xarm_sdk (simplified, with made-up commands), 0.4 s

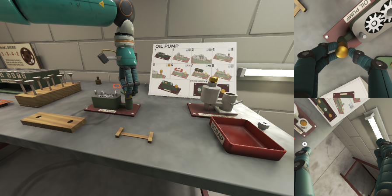R 475 -409 1133, 53 -20 -82, 52 -70 50, 126, tips 0 -75 146, 12 74 147, -12 74 147. L 546 65 898, 1 1 -100, 82 58 1, 18, tips 0 17 145, 12 -18 146, -12 -17 146. Base. Camera 198 -2 1021, 92 -1 -39, -2 -100 0
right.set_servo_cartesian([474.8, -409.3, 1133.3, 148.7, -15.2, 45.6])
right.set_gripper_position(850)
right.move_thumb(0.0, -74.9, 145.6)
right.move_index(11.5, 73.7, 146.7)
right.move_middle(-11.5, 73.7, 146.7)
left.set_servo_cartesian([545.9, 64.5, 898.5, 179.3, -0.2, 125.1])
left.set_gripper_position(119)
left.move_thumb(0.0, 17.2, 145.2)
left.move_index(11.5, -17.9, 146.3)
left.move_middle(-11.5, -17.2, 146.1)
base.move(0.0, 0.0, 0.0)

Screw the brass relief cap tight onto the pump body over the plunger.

right.move_index(11.5, 73.6, 146.8)
right.move_middle(-11.5, 73.6, 146.8)
left.set_servo_cartesian([546.1, 63.5, 898.2, 180.3, -0.3, 70.3])
left.set_gripper_position(15)
left.move_thumb(0.0, 3.7, 139.7)
left.move_index(11.5, -7.4, 142.8)
left.move_middle(-11.5, -7.6, 142.5)
